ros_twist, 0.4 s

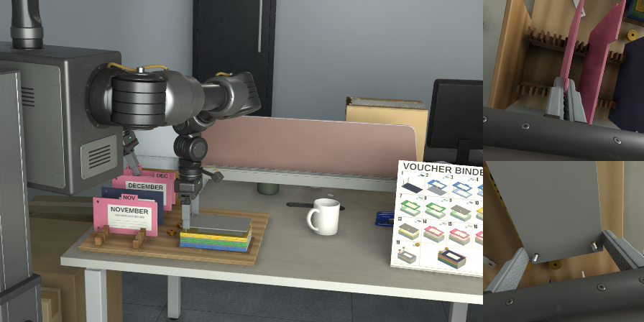R 545 -109 835, 1 -1 -100, -96 -29 0, 104. L 665 157 904, 12 -39 -91, -96 -29 -1, 3. Base. Camera -981 -974 1489, 87 41 -27, 43 -90 3

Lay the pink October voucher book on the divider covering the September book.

right_twist: {linear: {x: 0.000, y: 0.000, z: -0.030}, angular: {x: 0.00, y: 0.00, z: 0.00}}
right_gripper: {position: 0.095}
left_twist: {linear: {x: 0.000, y: -0.002, z: 0.085}, angular: {x: 0.00, y: 0.00, z: 0.00}}
left_gripper: {position: 0.000}
cmd_vel: {linear: {x: 0.000, y: 0.000}, angular: {z: 0.000}}
